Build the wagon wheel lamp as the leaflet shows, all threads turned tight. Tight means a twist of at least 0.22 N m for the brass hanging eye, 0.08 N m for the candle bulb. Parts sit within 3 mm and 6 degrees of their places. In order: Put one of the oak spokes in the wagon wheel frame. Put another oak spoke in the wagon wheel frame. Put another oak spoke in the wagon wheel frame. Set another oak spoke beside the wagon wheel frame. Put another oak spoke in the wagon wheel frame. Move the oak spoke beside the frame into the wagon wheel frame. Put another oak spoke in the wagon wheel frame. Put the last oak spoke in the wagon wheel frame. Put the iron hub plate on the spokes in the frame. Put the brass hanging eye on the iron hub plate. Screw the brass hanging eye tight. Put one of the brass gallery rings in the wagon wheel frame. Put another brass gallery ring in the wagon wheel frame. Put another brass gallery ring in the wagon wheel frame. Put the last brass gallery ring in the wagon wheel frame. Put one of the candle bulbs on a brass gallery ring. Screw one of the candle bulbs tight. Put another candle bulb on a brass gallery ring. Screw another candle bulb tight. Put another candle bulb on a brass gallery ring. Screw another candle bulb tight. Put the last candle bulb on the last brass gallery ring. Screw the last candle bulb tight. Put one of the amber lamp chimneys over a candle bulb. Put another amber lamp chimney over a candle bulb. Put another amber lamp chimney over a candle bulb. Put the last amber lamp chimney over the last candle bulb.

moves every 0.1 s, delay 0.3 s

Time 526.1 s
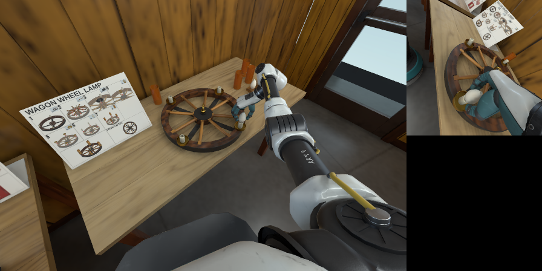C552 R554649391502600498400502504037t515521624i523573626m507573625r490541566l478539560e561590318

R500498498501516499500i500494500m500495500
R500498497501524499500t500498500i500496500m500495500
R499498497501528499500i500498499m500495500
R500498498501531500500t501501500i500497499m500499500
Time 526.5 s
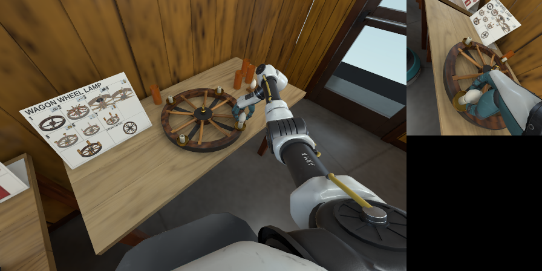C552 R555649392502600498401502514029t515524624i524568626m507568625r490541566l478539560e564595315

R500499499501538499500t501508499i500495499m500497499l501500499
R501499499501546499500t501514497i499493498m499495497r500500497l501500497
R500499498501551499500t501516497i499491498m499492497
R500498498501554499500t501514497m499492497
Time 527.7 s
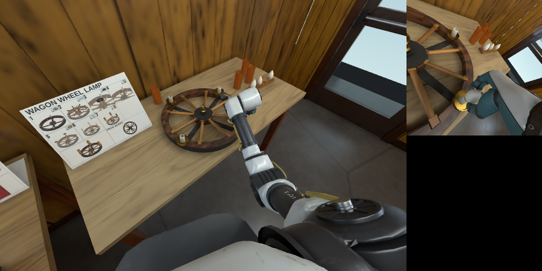C552 R555649391501600498544502590026t515525624i525566625m506566625r490541559l479540554e554621292

R500498498501551497500
R500498498501541498500r499501499l500501499
R500498498501533499500
R500498498501528499500
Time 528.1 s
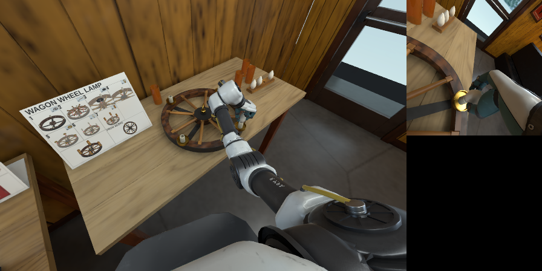C552 R555649391502600498597499524026t515525624i525566625m506566625r491541557l479540552e536609306

R500498498500526499500
R500497497500517500500
R500497497500507500500
hold
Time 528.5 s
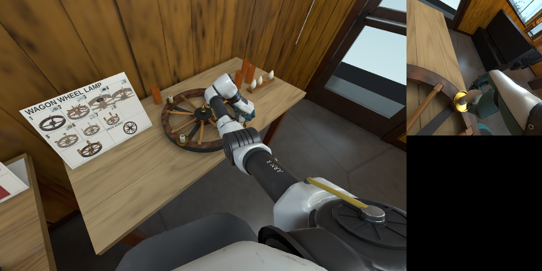C552 R555650391502600498599498486026t514525624i524565625m506566625r490542556l478541551e533599313

hold
R499497498500497500500t501510498i498493499m501496499r500501500l500501500
R499498498500492500500t500503499i499498499m500498499l500501500
R500498498500482500500t500499500i500501500m500501500r500499500l500499500
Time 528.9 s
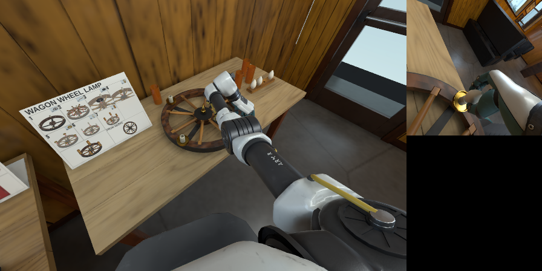C552 R555649391502600498597498476026t515525624i524565625m506566625r490542556l478541551e531591317

R500498498500473500500t500497500i500503500m500503500r500499500l500499500
R500498498500468500500t500496500i500505500m500505500
R500498498499462501500
R499498499499454501500i500504500m500504500r500500501l501500501
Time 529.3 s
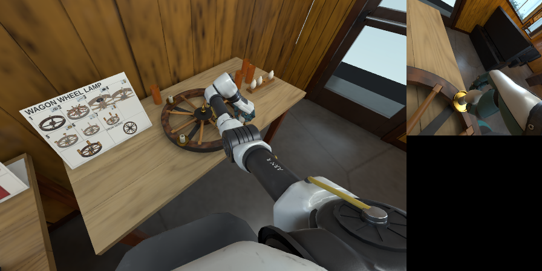C552 R555650391501600498600498491029t515523624i524567625m506567626r490542556l478541551e532597314

R499498499499447501500t500501500r500500503l501500503
R500498499499443501500t500501500r500499503l501499503
R500498499499440501500r500499507l501498506
R499498500500440502500r500499505l500499504
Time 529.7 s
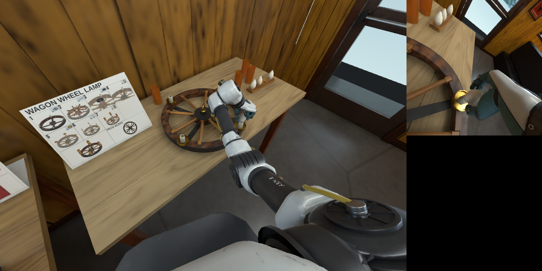C552 R555649391502600497589500546037t515520624i524572625m506572626r490541557l478541552e538612303

R499498500500440502500r500500504l500500503
R499498499499441502500r500500502l500500502
R498498499499441502500r500500502
R498497499499444502500r500500502
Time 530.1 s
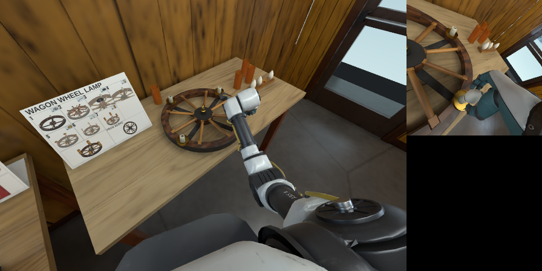C552 R555650392502600497527502596037t515521624i524572625m506573626r490540563l478539557e553621292

R499497500499447502500
R499497499499449502500
R499498499498449502500
R499498499498456502500
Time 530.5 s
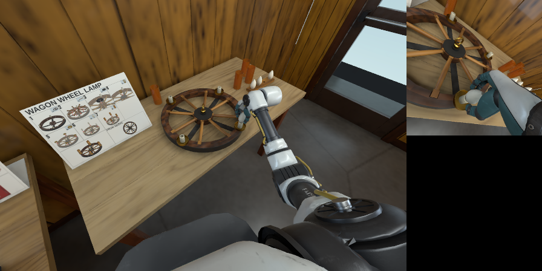C552 R554650391503600498443504582037t515521624i524572625m506573626r490540566l478539559e571614295

R499497499499467502500
R499497498500474501500
R500497498500476501500
R500497498500477501500
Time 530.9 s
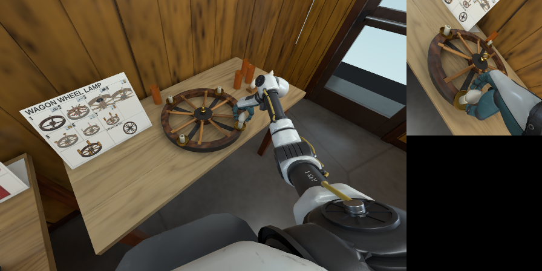C552 R554650391502600497407503536037t515521624i524572625m506573626r490540566l478539559e568603308

R499497498500481500500
R498497498500490500500
R498498497
R500498497
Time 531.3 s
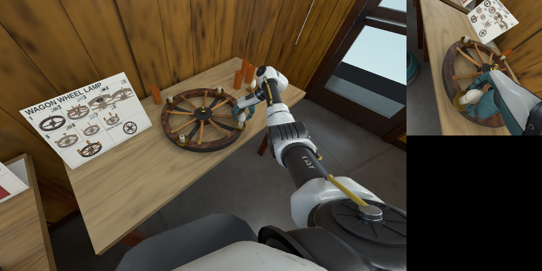C552 R554649391502600498400502506037t515521624i524572625m506573626r490540566l478539559e562591317

R500498497500500499500
hold
hold
R499498498500503500500t500505500i499495500m500494499
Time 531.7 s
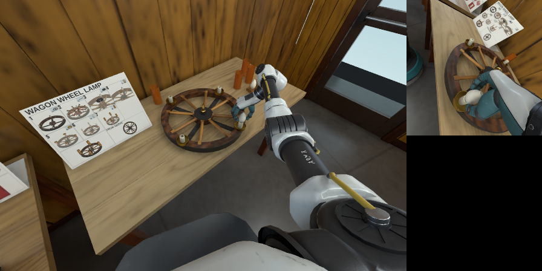C552 R554650391502600498400502503037t515521624i524572625m506573626r490540566l478539559e561590318

R500498498500507500500
R501498498500516500500t500501500i500495500
R500498498501524499500t500498500i500495500m500495500
R499498497501528499500i500499500
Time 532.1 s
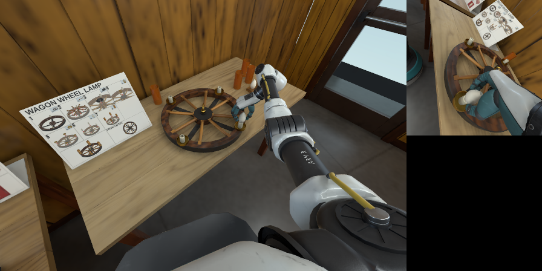C552 R554650391502600498400502507031t515523624i523569625m506569625r490540566l478539559e562592317

R499498498501530499500t501501500i500499500m500501500
R500498499501536500500t501508499i499496499m500498499r500500499
R501498499501544499500t501515497i499493498m500495497r500500497l501501498
R500498498501549499500t502519495i499491497m500492496
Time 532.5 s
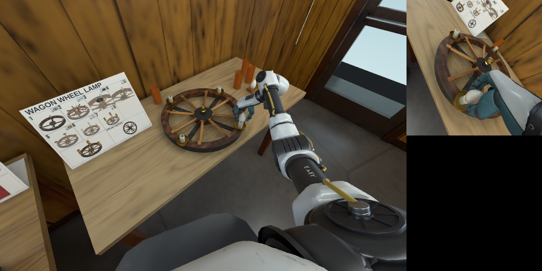C552 R554649391502600498407503537030t514521624i524567626m506567626r490540566l478539559e568602309

R499498499502551499500t501516496i499490497m500491497r500500497l501501497
R499498499502552499500t502516496i498489497m500490497r500500497
R500498499501556499500l500500498
R500498499501559498500r500500497l500500498
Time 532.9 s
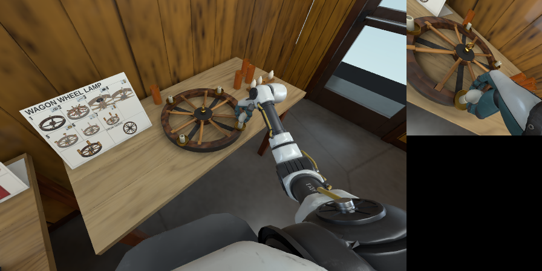C552 R555650391502600497445504583026t515525624i524567625m506567625r490540563l479540557e572613296

R500498499501560498500l500500498
R500498498501560498500
R500498498501560498500t501517496r500501497l500501498
R500498498501560498500
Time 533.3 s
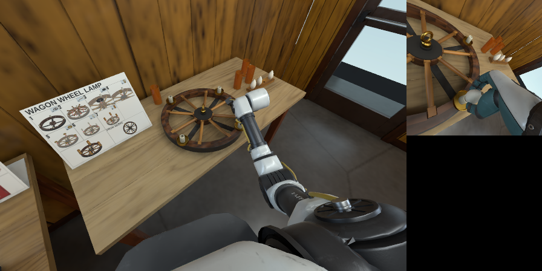C552 R555650391501600498518502598026t515525624i524566625m506566625r490540560l479540555e560621291

R500498498501558497500
R500498498501554497500r500501499l500501498
R500498498501544498500
R500498498501534499500
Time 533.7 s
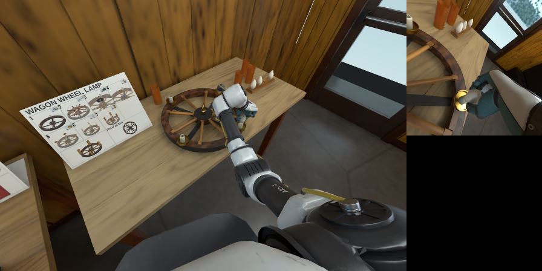C552 R555650391501600498589500545026t515525624i524566625m506566625r490541557l478541552e540614301

R500498498500528499500i499491498r499501499
R500498498500527499500
R500497497500521499500
hold
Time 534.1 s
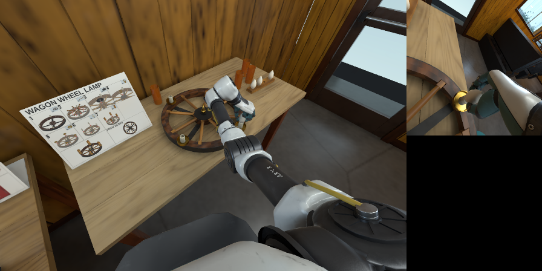C552 R555650391502600498600498499026t515525624i524566625m506566625r490542557l478542551e534604310

R500498497500503500500
hold
hold
R500498498500497499500t501513497i499493498m500493498
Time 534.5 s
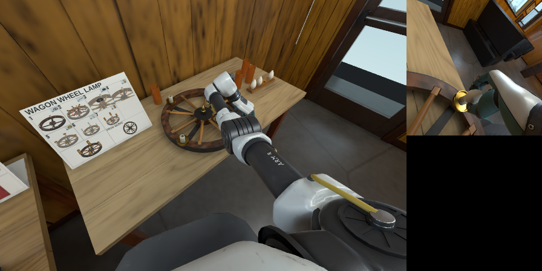C552 R555650391502600498597498476026t515525624i524566626m506566625r490543556l478542551e531591317

R500498498500493499500t500505499i500498499m500498499
R500498498500483500500t500499500i500501500m500501500
R500498498500474501500t500497500i500503500m500503500
R500498498500469501500t500495500i500505500m500505500
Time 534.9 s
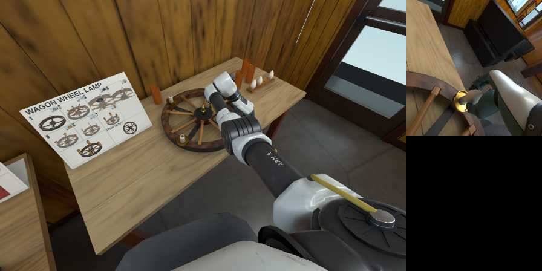C552 R555650391502600498598498479027t515524624i524566626m506566626r490543556l478542551e532593317

R499498498499463500500
R499498499499455501500t500499500i500505500m500504500r500499501l500499501
R499498499499450501500t500501500r500497503
R500498499500449501500i499501500r500498506l501498505
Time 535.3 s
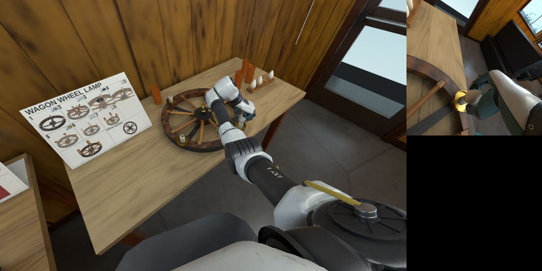C552 R555650391501600498599499513035t515520624i524570626m506570626r490543556l478542551e535605309

R499498499500449501500r500499504l501499504
R500498499499449501500r500500503l501499506
R499498500500462501500r500500502
R499498500500481501500l500499504
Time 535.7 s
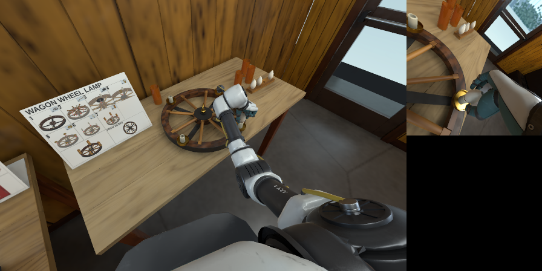C552 R555650391502600498563501578038t515520624i524573626m506573626r490540561l478540555e547620295

Rr500500502l500500502
Rr500500502l500500501
Rr500500502
Rr500500502
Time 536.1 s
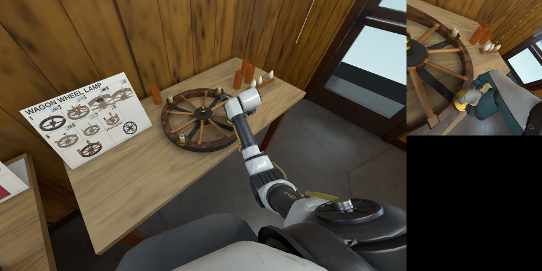C552 R555650392502600498533502594037t515521624i523573626m506573626r490540563l478539559e554621292

hold
R501499499
hold
hold
hold
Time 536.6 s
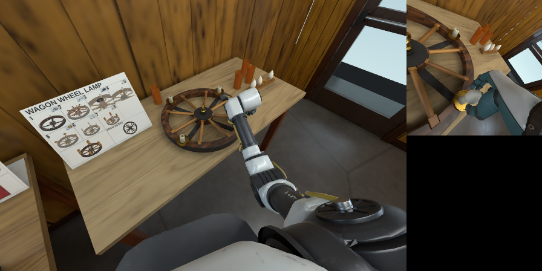C552 R555650392502600497533502594037t515521624i523573626m506573626r490540566l478539559e554621292

Rt500505500i500494500m500494500
hold
Ri500494500m500494500
Rt500499500i500494500m500494500
Ri500499500m500494500
Rm500497500
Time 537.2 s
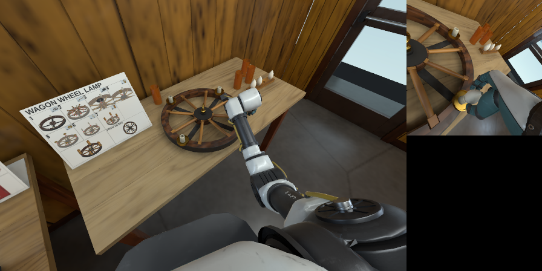C552 R555650392502600497533502594030t515523624i524568626m506568626r490540566l478539559e554621292

Rt501508499i500496499m500498499
Rt501514497i499492498m500496497r500500497l501500498
Rt501515497i499492498m500495497
Ri499491498m499494497r500500497l501501497
Rr500500497
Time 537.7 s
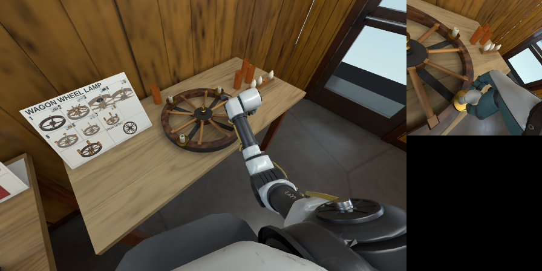C552 R555650392502600497533502594027t515523624i524566626m506565626r490540566l478539559e554621292

R500497499500503500500l501500498
R500498499501511499500m500494498r500500497l500500498
R500498499501528499500
R499498499501543499500t502515497r500501497l500500498
R499498499501550499500r500501497l500501498
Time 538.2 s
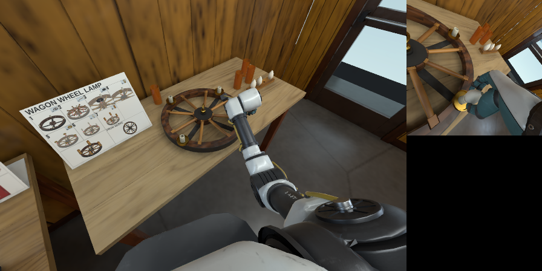C552 R555650392501600497534502594026t515524624i525566626m506564625r490540562l479540556e554621292

R499498499501551498500t502517496i498491497m500494498l500501498
R499498499501551498500t503519495i498490497m500493497r500501498l500501498
R500498499501548498500m500492497
R500498499501539499500r500501499l500501499
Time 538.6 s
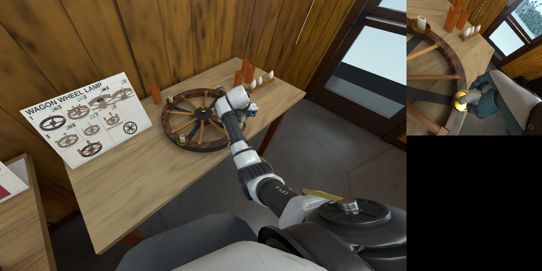C552 R555650392501600498581500559025t514524624i525565626m506564625r490541558l478541553e541615300

R500498499500531499500r500502499
R500498499500526499500t505519495
R500498499501523499500
R500498499501514500500
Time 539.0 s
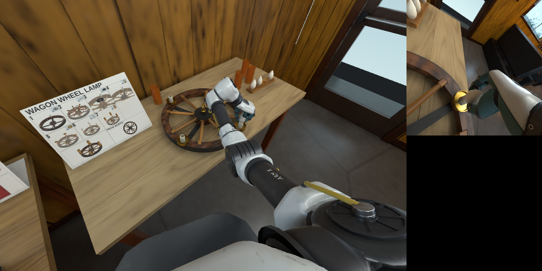C552 R555650391502600498600498502025t513525624i524565626m506564625r490542556l478542551e534601312

R500498499500506500500
hold
hold
Rt507518496
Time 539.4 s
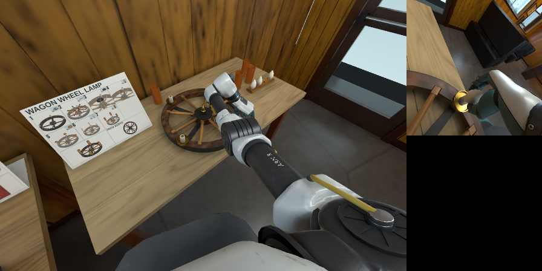C552 R555650391502600498597497476025t512525624i525565626m506565625r490543556l478542551e531591318

R500498499500497500500t503509499i499495499m500496499
R501498499500492501500t500499500i500501500m500501500
R501498499500483501500t500498500i500502500m500502500
R500498499500475501500t500496500i500504500m500504500
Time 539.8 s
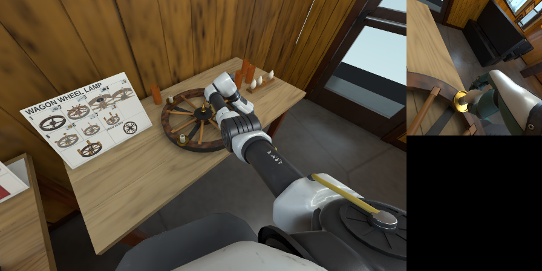C552 R555650391502600497597497477025t512525624i525565626m506565625r490543556l478542551e531591318

R500498498500470501500t501495500i500508500m500507500r500498502l500499502
R500498498500463501500t502496500i499506500m500507500r500499504l500499503
R500498499499457501500t502499500m500504500r500497505l501498505
R499498499499453501500t502502500r500499506l500499503
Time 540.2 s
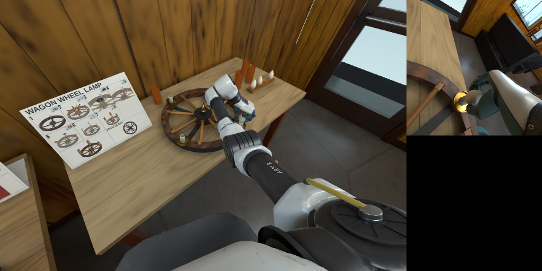C552 R555650391502600498600499507034t513520624i525570626m506569626r490543556l478542551e535605309

R500497499500454501500l501498503
R499498499500469500500r500500504l501499503
R499498499500486500500l501499503
R498498499500497500500r500500502
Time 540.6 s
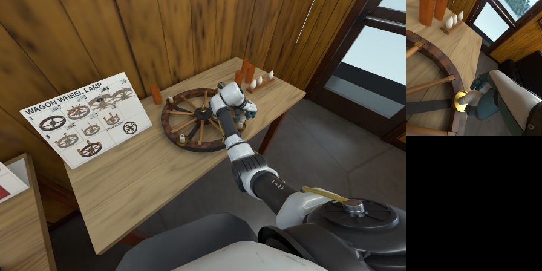C552 R555650392501600497582500557039t515520624i524573626m506573626r490540562l478540556e540615301

Rl500500501
Rl500500501
Rt500505500i500493500m500494500
hold
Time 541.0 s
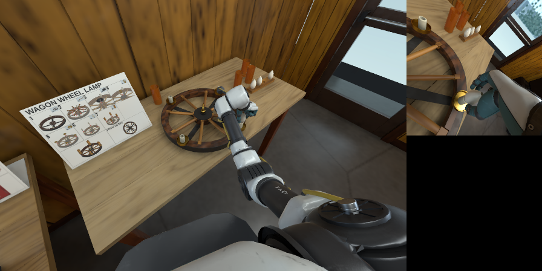C552 R555650392502600498569500572038t515520624i524573626m506573626r490540565l479539559e545619296

Rt500505500i500493500m500494500
Rt500499500i500493500m500494500
Ri500498500m500494500
Ri500499499m500497500
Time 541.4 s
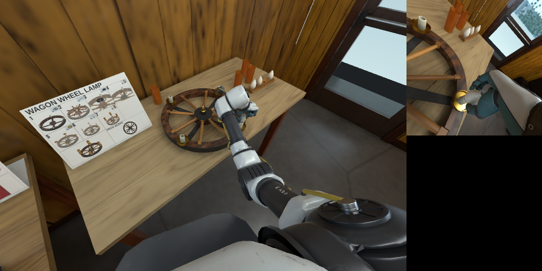C552 R555650391502600498569500572030t515523625i524568626m506568626r490540566l479539560e545619296

Rt500510498i499494498m500498498l500500499
Rt501518496i499491497m500495497r500500497l500500498
Rt501518496i499491498l501500497
Rt501516497i499490498m500494498
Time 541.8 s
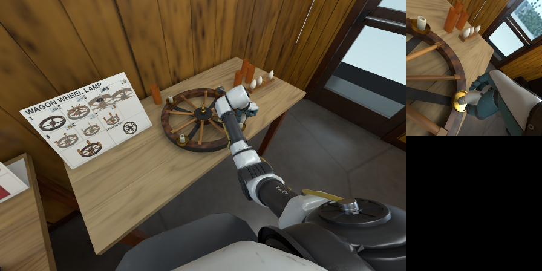C552 R555650391502600498569500572028t515522625i524566626m506564626r490540566l479539559e545619296

Rr500500497l501501497
hold
R500498499500501500500i498490497r500500497l500500498
R500498499500504500500t502516496r500500497l500500498
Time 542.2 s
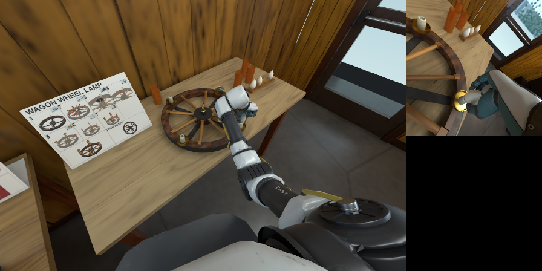C552 R555650391502600498569500572026t515524624i524566626m506565625r491540563l479539557e545619296

R499498499500513500500t502517496m499493497l500500498
R499499499501527499500r499501497l500501498
R499499499501538499500t504518495i498490497l500501498
R500498498501543499500t506520495i498489497m500492497
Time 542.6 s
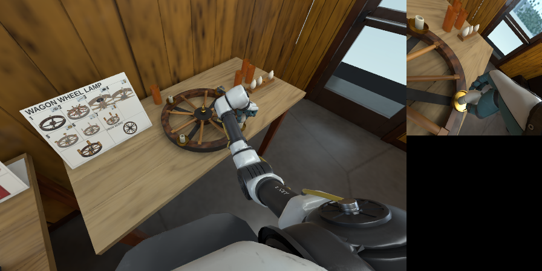C552 R555650392502600498575500567026t514524624i524565626m506565625r491540559l479540553e544618297

R500498498500541499500t507521494m500491496r500501499l500501499
R500498498500538499500t508521494m500490496
R500498499501534499500t511521494i498488496r500502499l500501499
R500497499501525499500t514520495
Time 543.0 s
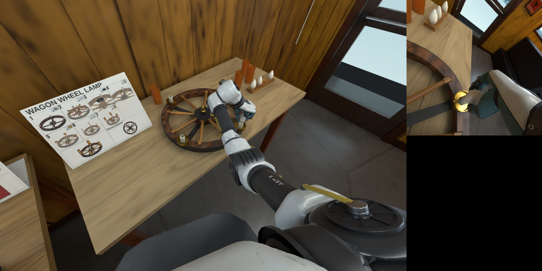C552 R555650391501600498598499519024t510525624i524564626m506564625r490541557l478541552e536608307

Rt516520495
hold
Rt518520495i497488496m500494498
hold
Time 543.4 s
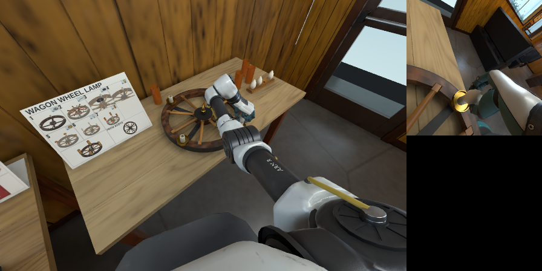C552 R555650391502600497599498485022t507526623i525564626m506562624r490543556l478542551e533597315

R500498499500500500500
hold
hold
R500498500
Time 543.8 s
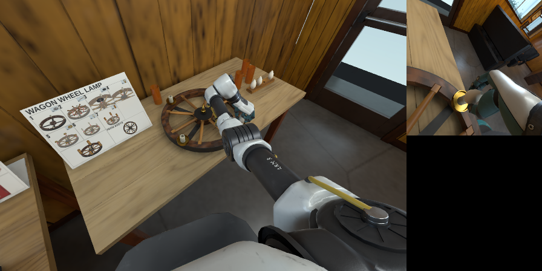C552 R555650391502600497599498485023t511525624i525564626m506562625r490543556l478542551e532597315

R500498499500500500500
hold
R500498499
hold
Rt511518495i497488496m499497498
R500497501501500500500t505508499i499495499m500499500
R500496503502500500500t500499500i500501500m500501500
R500496503t500497500i500503500m501503500
Rt500496500i500505500m500505500
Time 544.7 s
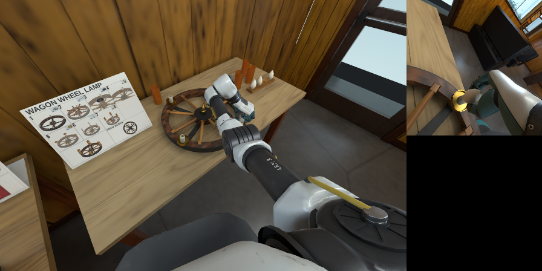C552 R555650390502600496599497485023t513525624i524565626m506561624r490543556l478542551e532597315

Rt502489500i500513500m500515500r500499504l500499503
Rt503489500i500511500m500516500
Rt502495499i499507499m500511500r500498507l501498506
Rt501501500m500503501l500499503
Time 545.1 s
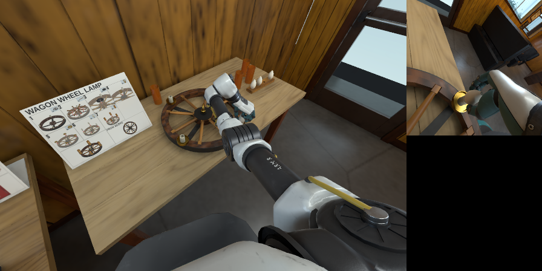C552 R555650391502600498599497485036t513519624i525571626m506568625r490543557l478541551e532596315

Rr500501503
Rr500500502l500500502
R500497499t500501500m500499500r500500502
R500495499t500501500r500499502
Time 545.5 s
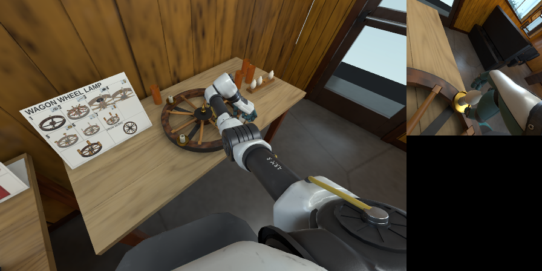C552 R555650391502600498599498485049t515515624i524578625m506579626r490541563l478540556e532596315

R499487499l501500502
R500476498r500499501
R506468498500496500500
R516465498500491500500
R530474497500482501500
